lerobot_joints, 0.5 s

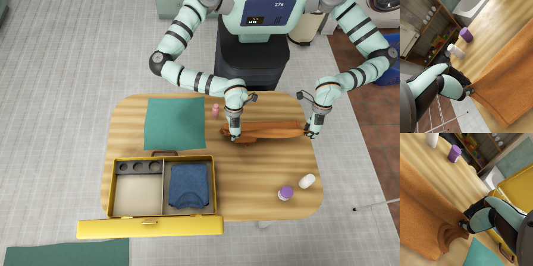R joints 64 50 -58 108 82 -101 99, 506 -138 87, -21 0 -98, 98 -1 -21, 0, tips 14 35 103, 17 48 105, 5 47 105. L joints 61 51 -55 109 81 -102 97, 503 150 88, -21 0 -98, -98 1 21, 0, tips 14 -35 103, 17 -47 105, 3 -47 104. Torso joints 237. Base. Camera 960 -288 981, -46 2 -89, 3 100 1
{"right_j1.pos": 64.4, "right_j2.pos": 49.8, "right_j3.pos": -58.0, "right_j4.pos": 107.8, "right_j5.pos": 81.7, "right_j6.pos": -101.1, "right_j7.pos": 99.3, "right_grip.pos": 0, "right_thumb_x.pos": 14.3, "right_thumb_y.pos": 35.1, "right_thumb_z.pos": 103.0, "right_index_x.pos": 17.2, "right_index_y.pos": 47.9, "right_index_z.pos": 105.2, "right_middle_x.pos": 4.9, "right_middle_y.pos": 47.4, "right_middle_z.pos": 104.8, "left_j1.pos": 61.5, "left_j2.pos": 50.9, "left_j3.pos": -54.7, "left_j4.pos": 109.1, "left_j5.pos": 81.5, "left_j6.pos": -101.8, "left_j7.pos": 96.6, "left_grip.pos": 0, "left_thumb_x.pos": 14.0, "left_thumb_y.pos": -35.1, "left_thumb_z.pos": 102.9, "left_index_x.pos": 17.3, "left_index_y.pos": -47.3, "left_index_z.pos": 105.1, "left_middle_x.pos": 3.4, "left_middle_y.pos": -47.3, "left_middle_z.pos": 104.5, "t1.pos": 237.1, "forward.pos": 0.0, "left.pos": 0.0, "turn_left.pos": 0.0}

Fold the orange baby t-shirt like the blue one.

{"right_j1.pos": 64.2, "right_j2.pos": 45.5, "right_j3.pos": -58.4, "right_j4.pos": 96.8, "right_j5.pos": 82.7, "right_j6.pos": -97.7, "right_j7.pos": 91.4, "right_grip.pos": 0, "right_thumb_x.pos": 18.0, "right_thumb_y.pos": 67.1, "right_thumb_z.pos": 83.0, "right_index_x.pos": 16.2, "right_index_y.pos": 22.5, "right_index_z.pos": 91.2, "right_middle_x.pos": 4.4, "right_middle_y.pos": 35.7, "right_middle_z.pos": 98.5, "left_j1.pos": 61.4, "left_j2.pos": 46.5, "left_j3.pos": -55.3, "left_j4.pos": 98.4, "left_j5.pos": 82.0, "left_j6.pos": -98.4, "left_j7.pos": 89.0, "left_grip.pos": 0, "left_thumb_x.pos": 18.0, "left_thumb_y.pos": -68.1, "left_thumb_z.pos": 81.9, "left_index_x.pos": 16.3, "left_index_y.pos": -22.7, "left_index_z.pos": 91.9, "left_middle_x.pos": 3.7, "left_middle_y.pos": -36.4, "left_middle_z.pos": 99.0, "t1.pos": 237.1, "forward.pos": 0.0, "left.pos": 0.0, "turn_left.pos": 0.0}
